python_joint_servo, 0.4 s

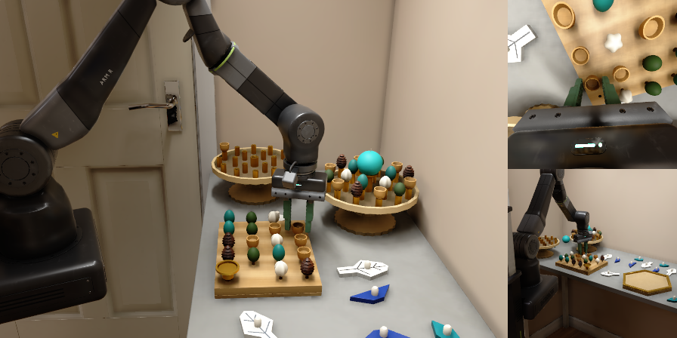R joints 7 51 83 0 47 -61, 579 -128 54, 0 0 -100, -81 59 0, 33. Torso joints 469. Base. Camera 149 -915 559, 35 85 -39, 92 -39 -1
arm.servo_j([0.121, 0.883, 1.440, 0.004, 0.819, -1.065])
arm.gripper.move(0.033)
torso.move(0.469)
base.move(0.000, 0.000, 0.000)

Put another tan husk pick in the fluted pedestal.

arm.servo_j([0.123, 0.890, 1.439, 0.004, 0.812, -1.066])
arm.gripper.move(0.021)
